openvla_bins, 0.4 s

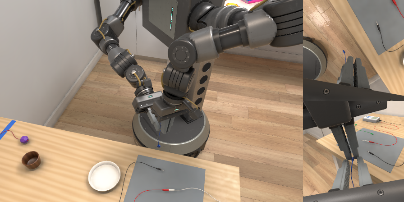R 32 86 771, 42 84 -34, -85 23 -48, 17. L 47 93 748, -14 77 62, -85 23 -48, 4. Camera 682, 2 -70 -71

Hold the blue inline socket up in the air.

128 128 128 128 128 128 0 128 128 128 128 128 128 0
